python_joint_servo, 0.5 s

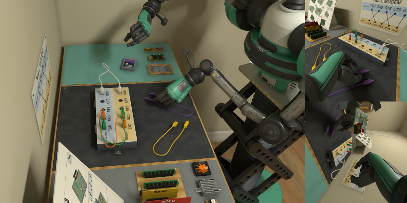R joints 128 105 -126 119 119 -36 -111, 476 -344 1021, 82 -3 -57, 3 100 -1, 14, tips 15 27 124, 15 68 126, 6 43 74, -10 40 66, -21 39 59. L joints 19 -3 -66 101 -36 -84 118, 408 -161 861, 43 -53 -73, -77 -63 0, 14, tips 15 -26 124, 15 -68 126, 6 -43 74, -10 -41 66, -21 -40 59. Torso joints 274. Base. Camera 842 733 1629, -33 -71 -63, -93 37 7
right.servo_j([2.229, 1.840, -2.200, 2.085, 2.068, -0.630, -1.943])
right.gripper.move(0.014)
right.move_thumb(0.015, 0.027, 0.124)
right.move_index(0.015, 0.068, 0.126)
right.move_middle(0.006, 0.043, 0.074)
right.move_ring(-0.010, 0.040, 0.066)
right.move_little(-0.021, 0.039, 0.059)
left.servo_j([0.335, -0.046, -1.149, 1.767, -0.630, -1.459, 2.060])
left.gripper.move(0.014)
left.move_thumb(0.015, -0.026, 0.124)
left.move_index(0.015, -0.068, 0.126)
left.move_middle(0.006, -0.043, 0.074)
left.move_ring(-0.010, -0.041, 0.066)
left.move_little(-0.021, -0.040, 0.059)
torso.move(0.274)
base.move(0.000, 0.000, 0.000)

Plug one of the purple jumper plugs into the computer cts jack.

right.servo_j([2.229, 1.842, -2.197, 2.087, 2.067, -0.631, -1.941])
right.move_thumb(0.014, 0.026, 0.124)
right.move_middle(0.006, 0.043, 0.073)
left.servo_j([0.432, -0.063, -1.193, 1.653, -0.564, -1.442, 2.142])
left.move_thumb(0.015, -0.027, 0.124)
left.move_index(0.015, -0.068, 0.125)
left.move_middle(0.006, -0.043, 0.073)
